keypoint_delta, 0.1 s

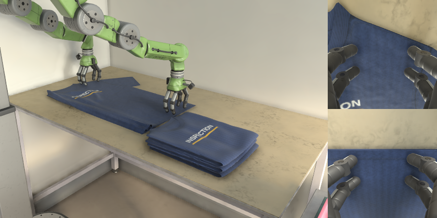R 66 609 1431, 0 100 0, -59 0 -81, 70, tips 18 -43 146, 18 43 147, -18 43 146, -18 -43 146. L -401 609 1795, 0 100 0, 60 -1 80, 71, tips 18 43 147, 18 -43 147, -18 -43 147, -18 43 147. Base. Camera 631, 1 40 92, 100 -2 0

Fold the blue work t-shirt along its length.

R500503500497500496503500504t500500500i500500500m500500500r500500500 L500503500502500504497500496t500500500i500499499m500500500r500500500 B500500500
